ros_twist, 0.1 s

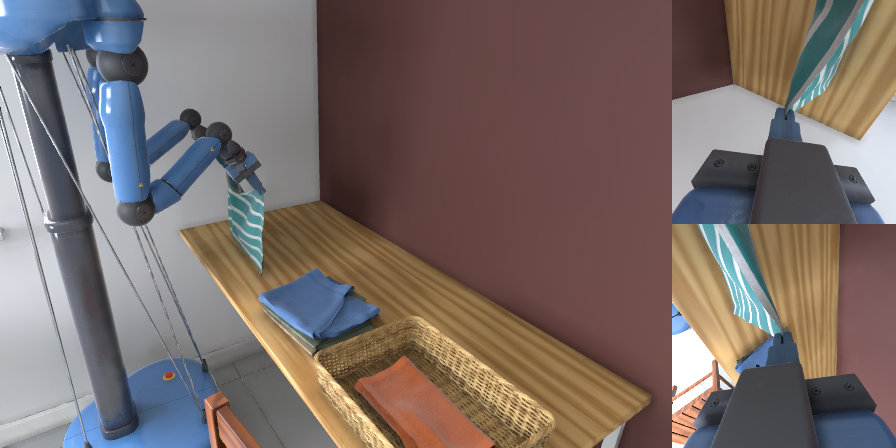R 430 -137 320, 51 0 -86, 86 -1 51, 2. L 433 254 307, 51 7 -85, -86 0 -52, 2. Base. Camera -49 -1488 805, 45 80 -39, 87 -49 0

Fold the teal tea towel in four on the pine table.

right_twist: {linear: {x: 0.067, y: -0.003, z: -0.070}, angular: {x: 0.01, y: 0.14, z: 0.00}}
right_gripper: {position: 0.000}
left_twist: {linear: {x: 0.060, y: 0.003, z: -0.066}, angular: {x: -0.01, y: 0.16, z: 0.00}}
left_gripper: {position: 0.000}
cmd_vel: {linear: {x: 0.000, y: 0.000}, angular: {z: 0.00}}
